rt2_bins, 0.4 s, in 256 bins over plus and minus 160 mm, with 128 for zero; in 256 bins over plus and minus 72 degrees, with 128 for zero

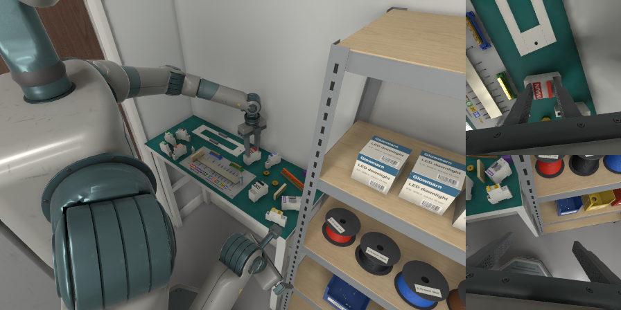R 372 -161 133, 46 12 -88, 3 -99 -12, 128. L 641 379 61, 0 0 -100, 100 9 0, 43. Base. Camera 122 -442 883, 34 67 -66, 87 -49 -5

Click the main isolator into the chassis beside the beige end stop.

0 128 128 128 128 128 128 0 120 133 136 128 128 144 193 128 128 128
